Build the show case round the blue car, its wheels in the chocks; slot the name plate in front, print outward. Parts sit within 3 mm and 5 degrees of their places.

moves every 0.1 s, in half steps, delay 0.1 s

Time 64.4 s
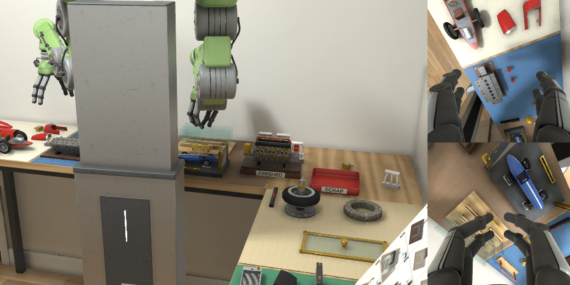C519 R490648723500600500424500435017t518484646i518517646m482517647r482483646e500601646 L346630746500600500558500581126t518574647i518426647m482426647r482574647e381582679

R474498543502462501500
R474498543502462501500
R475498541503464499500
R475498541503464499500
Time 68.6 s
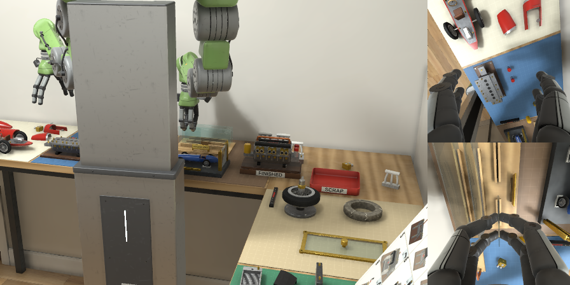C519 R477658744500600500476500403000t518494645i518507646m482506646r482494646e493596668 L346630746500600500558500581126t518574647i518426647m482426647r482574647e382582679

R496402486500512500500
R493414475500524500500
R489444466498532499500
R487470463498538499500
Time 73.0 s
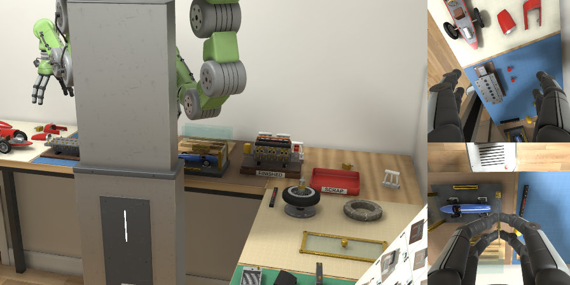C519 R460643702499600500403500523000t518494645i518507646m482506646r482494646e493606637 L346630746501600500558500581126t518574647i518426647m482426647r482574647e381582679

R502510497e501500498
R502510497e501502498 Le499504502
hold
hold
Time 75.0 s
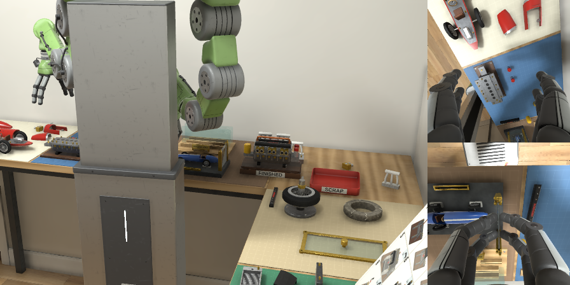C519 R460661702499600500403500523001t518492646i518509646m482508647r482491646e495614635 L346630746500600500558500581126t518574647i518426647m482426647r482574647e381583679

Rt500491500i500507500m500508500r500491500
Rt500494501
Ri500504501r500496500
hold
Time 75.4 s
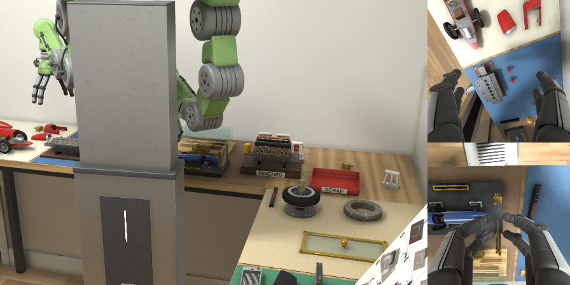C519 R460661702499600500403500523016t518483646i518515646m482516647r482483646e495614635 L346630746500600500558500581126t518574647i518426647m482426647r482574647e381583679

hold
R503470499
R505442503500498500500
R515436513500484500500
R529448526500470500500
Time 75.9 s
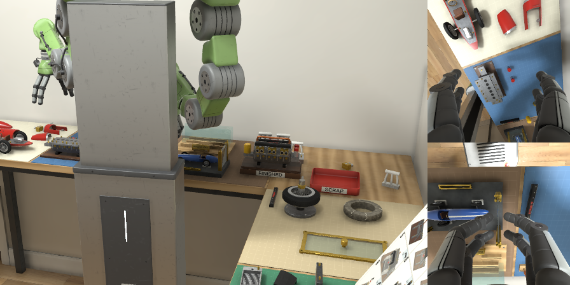C519 R460655703499600500403499522017t518484647i518517647m482517647r482483646e494612636 L346630746501600500558500581126t518574647i518426647m482426647r482574647e381583679

R538468535500464500500
R540486539500462500500
R540498539500460500500
R542498540500458500500
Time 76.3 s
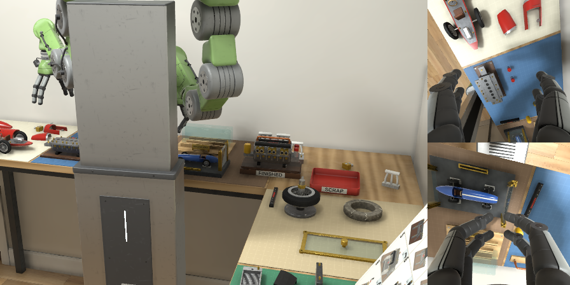C519 R467648709499600500400499498017t518484647i518517647m482517647r482483646e494607640 L346630746500600500558500581126t518574647i518426647m482426647r482574647e381583679

R540498539501460498500
R540498539503460499500
R538500538502460501500
R540498539500460500500
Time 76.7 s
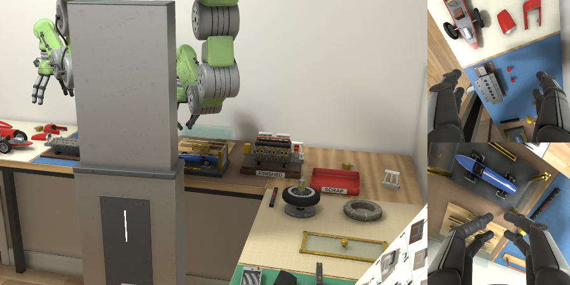C519 R474648717500600499404499473017t518484647i518517647m482517647r482483646e495604646 L346630746500600500558500581126t518574647i518426647m482426647r482574647e381583679

R540498539501460498500
R540498539503460499500
R539500536502460501500
R539498536500462500500
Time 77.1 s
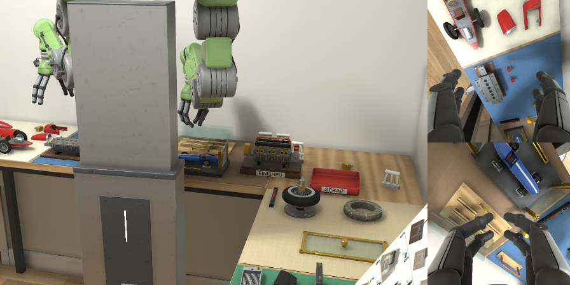C519 R483648727500600499418499443017t518484647i518517647m482517647r482483646e497601653 L346630746500600500558500581126t518574647i518426647m482426647r482574647e381583679

R541498537501460498500
R540498539503460499500
R540498539503460499500
R540498539502460501500
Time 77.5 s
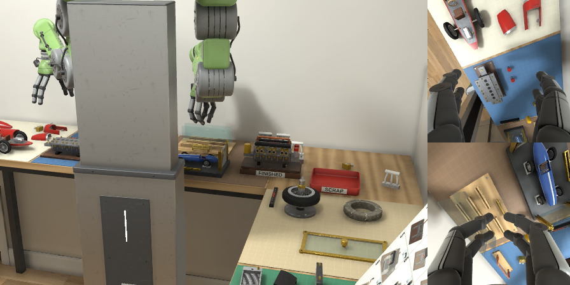C519 R491648735500600499438499421017t518484647i518517647m482517647r482483646e499598660 L346630746500600500558500581126t518574647i518426647m482426647r482574647e381583679

R540496539502460501500
R539498536502462501500
R533502530501468498500
R525506521501476498500
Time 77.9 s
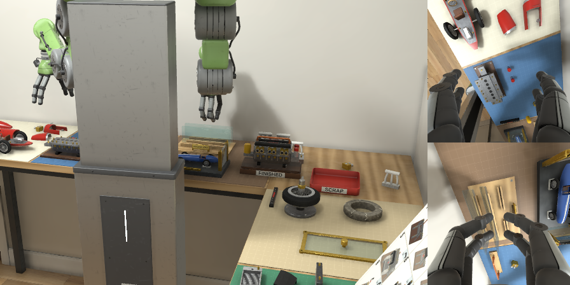C519 R498648743499600499460499408017t518484647i518517647m482517647r482483646e502593667 L346630746500600500558500581126t518574647i518426647m482426647r482574647e381583679

R515512513503484499500
R509518505502492501500
R504512500
hold
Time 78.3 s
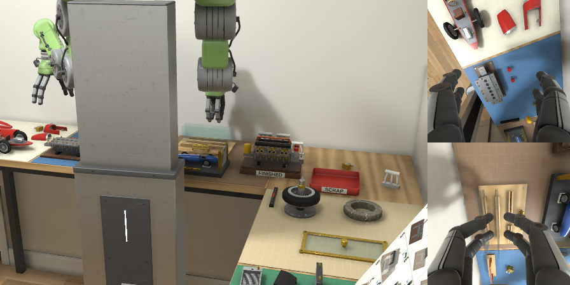C519 R503650748500600500475500403017t518484647i518517647m482517647r482483646e503593670 L346630746500600500558500581126t518574647i518426647m482426647r482574647e381583679

hold
hold
R503516499
R504532500501498498500
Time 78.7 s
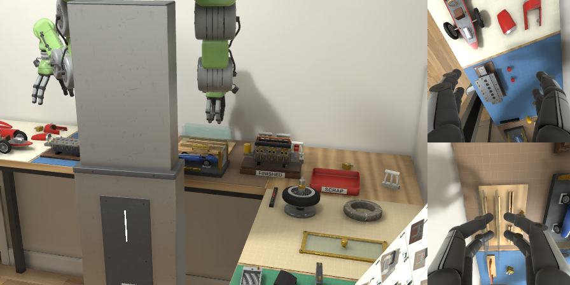C519 R503652748500600500476500403017t518484647i518517647m482517647r482483646e503593670 L346630746500600500558500581126t518574647i518426647m482426647r482574647e381583679

R505538498
R504534497t500503500i500497500m500497500r500502500
R502532497t500505500i500495500m500495500r500504500
R502528497t500505500i500494500r500504500
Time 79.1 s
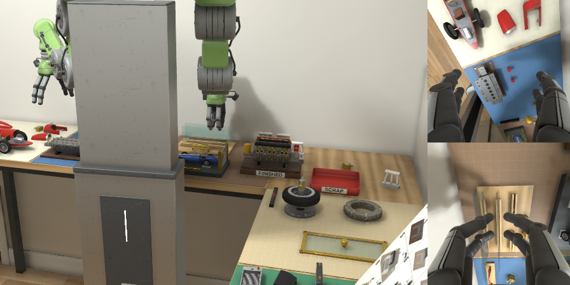C519 R504659748500600500476500403016t518484647i518516647m482516647r482483646e503595671 L346630746500600500558500581126t518574647i518426647m482426647r482574647e381583679

R501516498t500505500i500494500m500495500r500504500
R501504498t500505500i500494500m500495500r500504500
Rt500505500i500494500m500495500r500504500
Rt500505500i500495500m500495500r500505500
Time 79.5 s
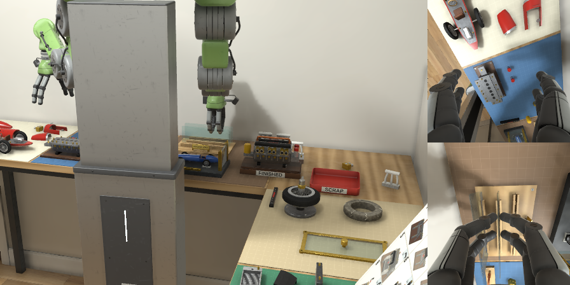C519 R504663748500600500476500403003t518491647i518509647m482511647r482488646e503596671 L346630746500600500558500581126t518574647i518426647m482426647r482574647e381583679

Rt500500499i500499499m500495500r500505500
Rt500500499m500499500r500505500
Rt500504498i500496498m500497498r500501499
Rt500514494i500481491m500483491r500515492
Rt500523488i500468481m500469481r500528482
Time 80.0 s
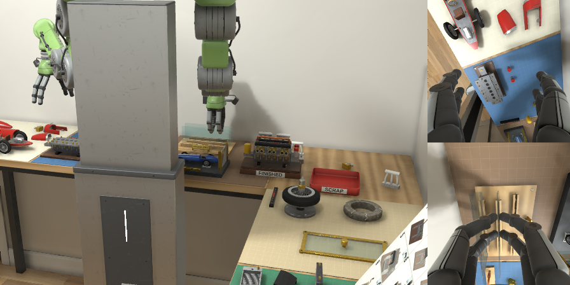C519 R504663748500600500476500403001t518492647i518508647m482508647r482492647e503596670 L346630746500600500558500581126t518574647i518426647m482426647r482574647e381583679

Rt500528483i500461473m500462473r500536475
Rm500463474
hold
hold
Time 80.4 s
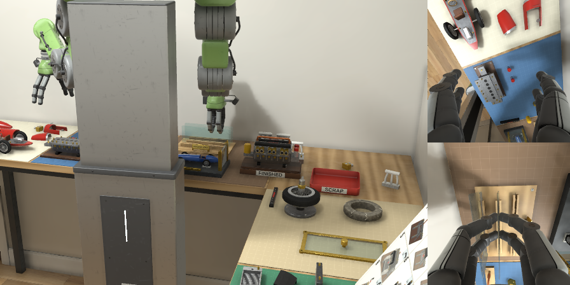C519 R504663748501600500477500403000t518494646i518506646m482506646r482493645e503596670 L346630746500600500558500581126t518574647i518426647m482426647r482574647e381583679

hold
R501480498
R501458498
R501432498
R501416494
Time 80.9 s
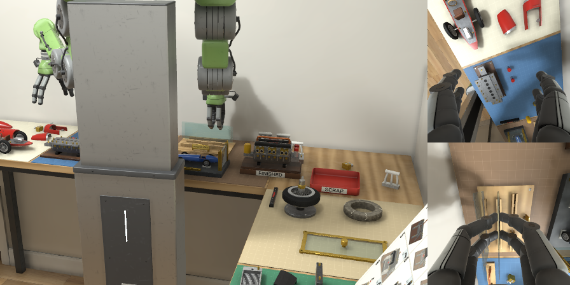C519 R504657748501600500477500403000t518494646i518506646m482506646r482493645e503595670 L346630746500600500558500581126t518574647i518426647m482426647r482574647e381583679

R498406483
R496408466
R490434437
R484464411
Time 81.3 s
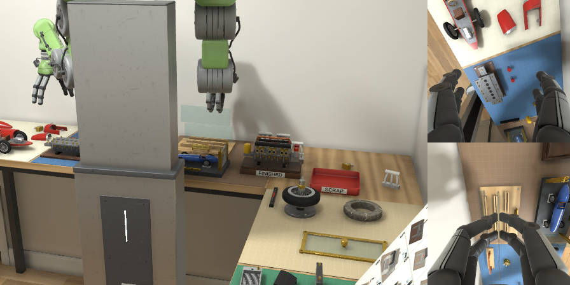C519 R503641745501600501476501403000t518494646i518506646m482506646r482493645e503590668 L346630746501600500558500581126t518574647i518426647m482426647r482574647e381583679

R481486395
R481496391
R481502391497500501500
R480504392
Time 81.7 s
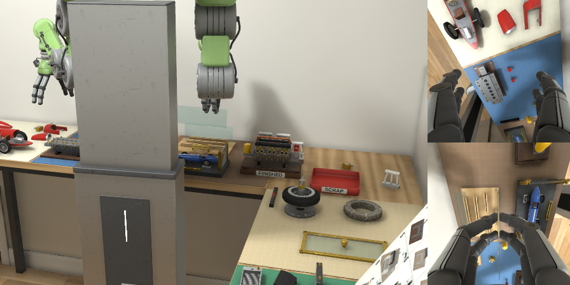C519 R499636723501600501476502403000t518494646i518506646m482506646r482493645e502593650 L346630745501600500558500581126t518574647i518426647m482426647r482574647e381583679

R479504394
R480502392
R481502391
R480504392
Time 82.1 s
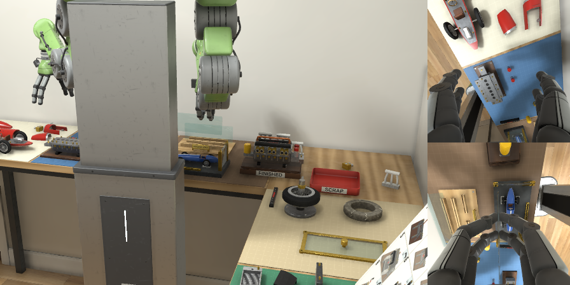C519 R494636701500600501476501403000t518494646i518506646m482506646r482493645e502596629 L346630746501600500558500581126t518574647i518426647m482426647r482574647e381583679

R483504408
R488506424
R492510452
R498514476
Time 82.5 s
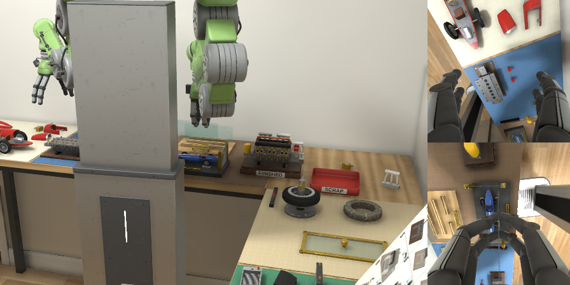C519 R491637684500600501476501403000t518494646i518506646m482506646r482493645e504597612 L346630745501600500558500581126t518574647i518426647m482426647r482574647e381583679

R500516491499502502500
R500514496
R500508496499500502500
hold
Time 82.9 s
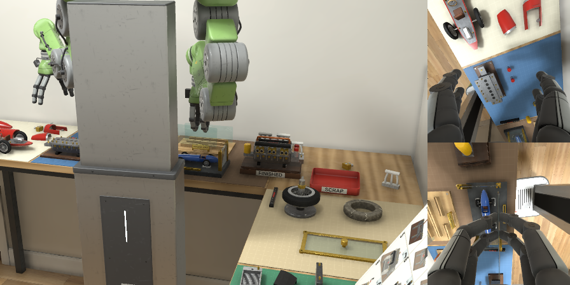C519 R490640682500600500476500403000t518494646i518506646m482506646r482493645e505598609 L346630746500600500558500581126t518574647i518426647m482426647r482574647e381583679

R502500497
hold
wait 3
R504500497
R507502495501498498500
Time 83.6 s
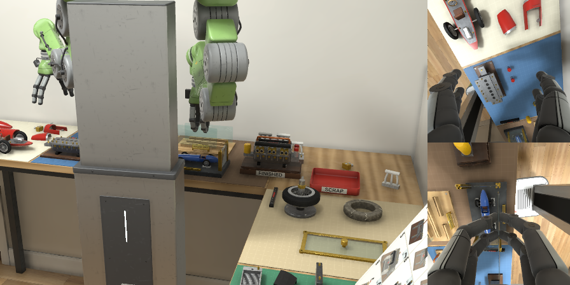C519 R490640682499600500476500403000t518494646i518506646m482506646r482493645e505598609 L346630746500600500558500581126t518574647i518426647m482426647r482574647e381583679

R508504493
R508504493
R507504495500498500500
R506506497
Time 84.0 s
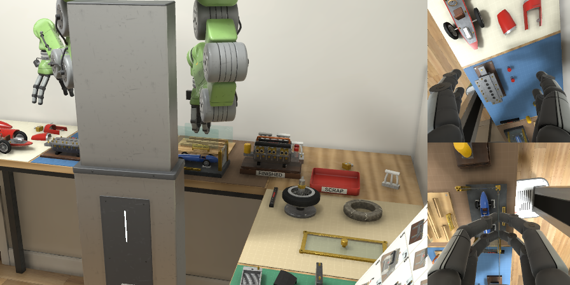C519 R492641681500600500477500403000t518494646i518506646m482506646r482493645e505599608 L346630746500600500558500581126t518574647i518426647m482426647r482574647e381583679

R504508497
R501508498
R501510498
R502510497
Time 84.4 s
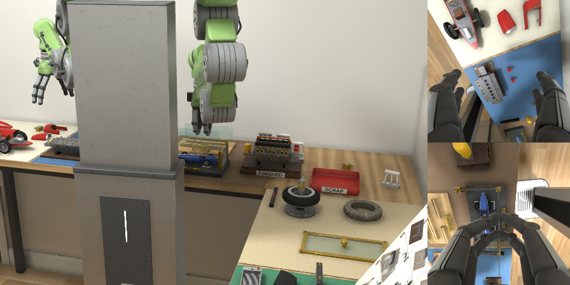C519 R492642681501600500477500403000t518494646i518506646m482506646r482493645e505600608 L346630746500600500558500581126t518574647i518426647m482426647r482574647e381583679

R502508497
R501508498
R501506498
hold
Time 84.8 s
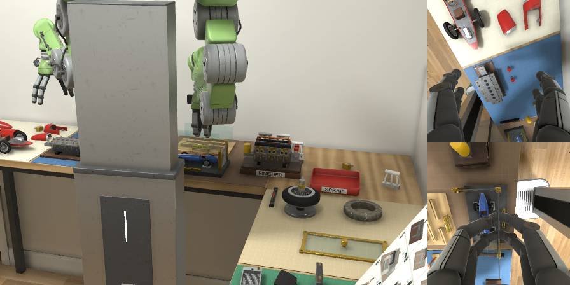C519 R492645681501600500477500403000t518494646i518506646m482506646r482493645e505601607 L346630746500600500558500581126t518574647i518426647m482426647r482574647e381583679

hold
hold
R501516498
R501534498
R501542498
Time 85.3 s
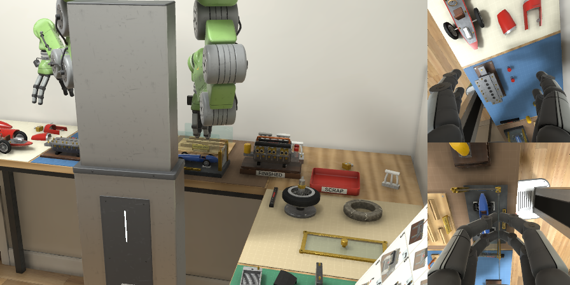C519 R492645681501600500477500403000t518494646i518506646m482506646r482493645e505602607 L346630746500600500558500581126t518574647i518426647m482426647r482574647e381583679

R501544498
R502544497
R502542497
R501532498
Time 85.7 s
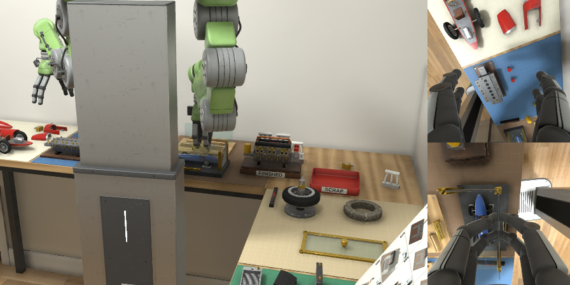C519 R492656681501600500478500403000t518494646i518506646m482506646r482493645e505606606 L346630746500600500558500581126t518574647i518426647m482426647r482574647e381583679

R501524498t500521488i500470482m500471482r500528483
R502512497t500507496i500489495m500489495r500510495
R502504497t500499500i500501500m500501500r500499500
Rt500499500i500501500m500501500r500499500
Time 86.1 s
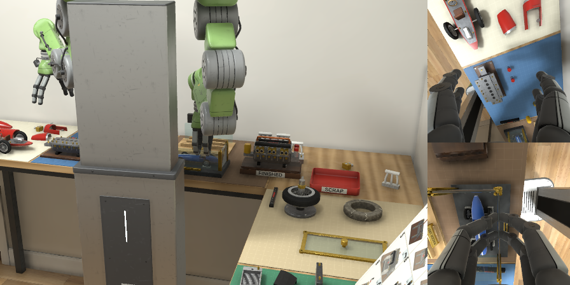C519 R492661681501600500477500403000t518494646i518506647m482506646r482493646e505608606 L346630746500600500558500581126t518574647i518426647m482426647r482574647e381583679

Rt500499500i500502500m500502500r500499500
Rt500498500i500502500m500502500r500499500
Rt500495500i500506500m500506500r500495500
Rt500491500i500508500m500508500r500490500
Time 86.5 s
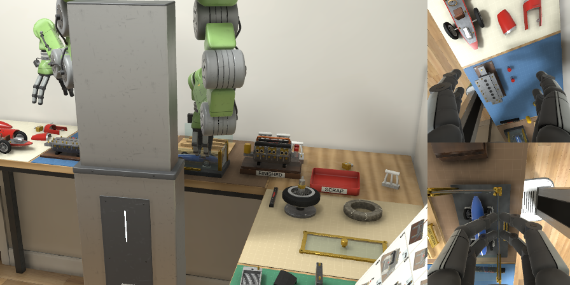C519 R492661681500600500477500403003t518490647i518509647m482509647r482490646e505608606 L346630746500600500558500581126t518574647i518426647m482426647r482574647e381583679

Rt500493500m500507500r500492500
Rr500496501
hold
Rm500501500
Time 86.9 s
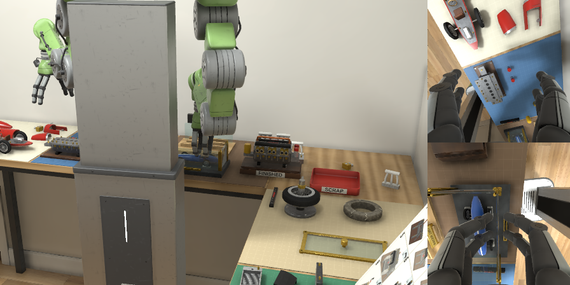C519 R492661681500600500477500403018t518483647i518517647m482516647r482482647e505608606 L346630746500600500558500581126t518574647i518426647m482426647r482574647e381583679

Rr500501500
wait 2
R501470498
R503444504
R506436533
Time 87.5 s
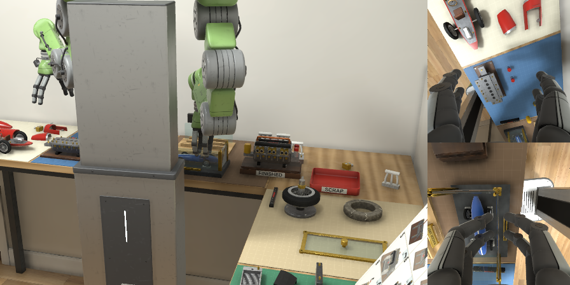C519 R492661681501600500477500403018t518483647i518517647m482517647r482483647e505607606 L346630746500600500558500581126t518574647i518426647m482426647r482574647e381583679

R513448567
R518468595
R522488608
R522496611501502498500
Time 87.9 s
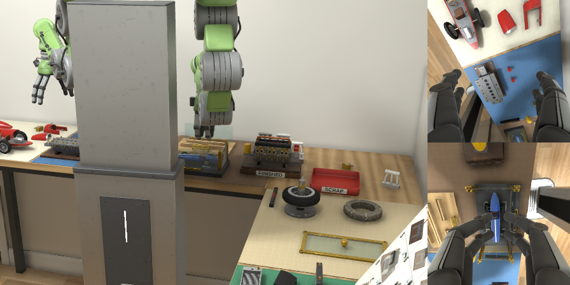C519 R494649694500600500477500403018t518483647i518517647m482517647r482483647e503604619 L346630745500600500558500581126t518574647i518426647m482426647r482574647e381583679

R523498609
R521498610
R521498610502500501500
R521498610
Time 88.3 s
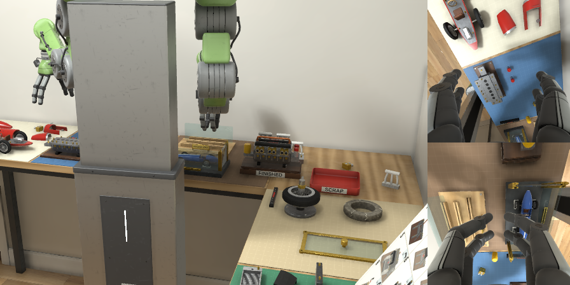C519 R499648717501600499477499403018t518483647i518517647m482517647r482483647e502602642 L346630746500600500558500581126t518574647i518426647m482426647r482574647e381583679

R522500611
R522500611
R522500608504502500500
R519502593
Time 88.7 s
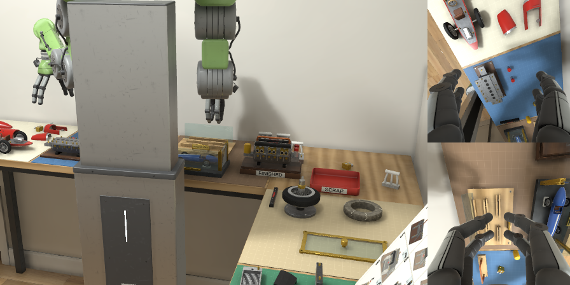C519 R503648741501600498477499403018t518483647i518517647m482517647r482483647e503595665 L346630746500600500558500581126t518574647i518426647m482426647r482574647e381583679

R514506570
R507514541
R504520518
R503516504
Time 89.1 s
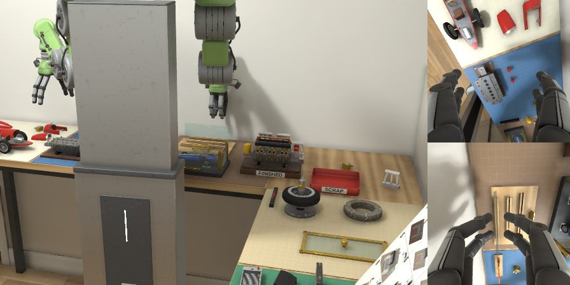C519 R506650757501600499476499403018t518483647i518517647m482517647r482483647e504588679 L346630746500600500558500581126t518574647i518426647m482426647r482574647e381583679

R501504498502500501500
hold
hold
hold
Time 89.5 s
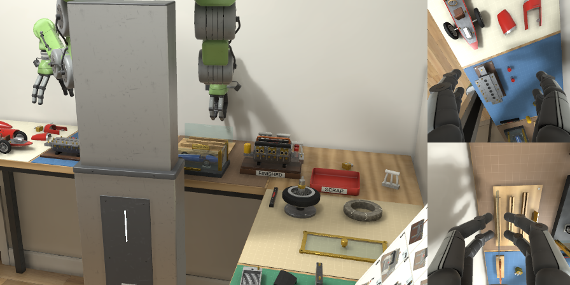C519 R506652758500600500476500403018t518483647i518517647m482517647r482483647e504589680 L346630746500600500558500581126t518574647i518426647m482426647r482574647e381583679

R501516498
R499532497
R500538496
R501532498t500503500i500497500m500497500r500503500
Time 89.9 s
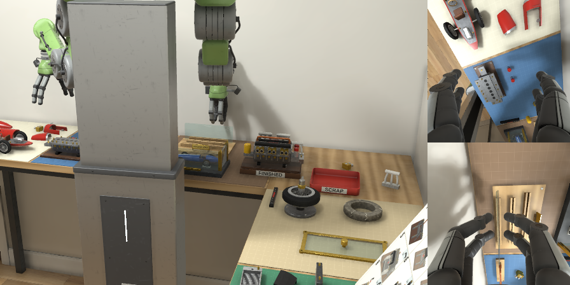C519 R506656758500600500476500403018t518483647i518517647m482517647r482483647e504590680 L346630746500600500558500581126t518574647i518426647m482426647r482574647e381583679

R502532497t500505500i500494500m500495500r500506500
R500528496t500505500
R502516497t500505500i500494500m500495500r500506500
R501504498t500505500i500494500m500495500r500506500
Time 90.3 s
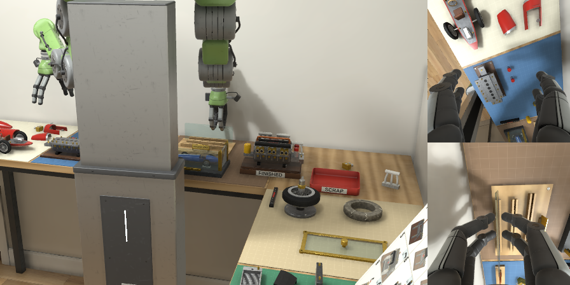C519 R506663758500600500476500403008t518487647i518512647m482513647r482488647e504591680 L346630746500600500558500581126t518574647i518426647m482426647r482574647e381583679

Rt500505500i500494500m500495500r500506500
Rt500505500i500494500m500495500r500506500
Ri500498499m500497500r500502499
Rt500510495i500483492m500485493r500516492
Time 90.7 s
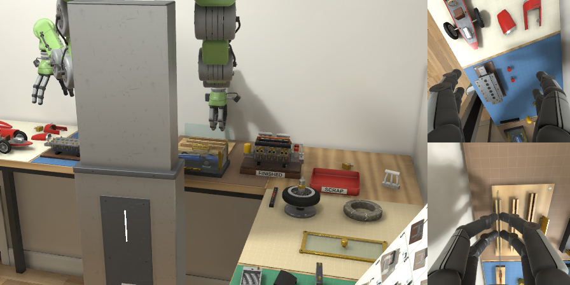C519 R506663758500600500476500403000t518492647i518508648m482509647r482492648e504592681 L346630746500600500558500581126t518574647i518426647m482426647r482574647e381583679

Rt500520488i500470481m500472482r500530481
Rt500526482i500461471m500463472r500538472
R502494497t500525483i500462472m500464474r500537473
R502476497t500524484i500463473m500465475r500536474
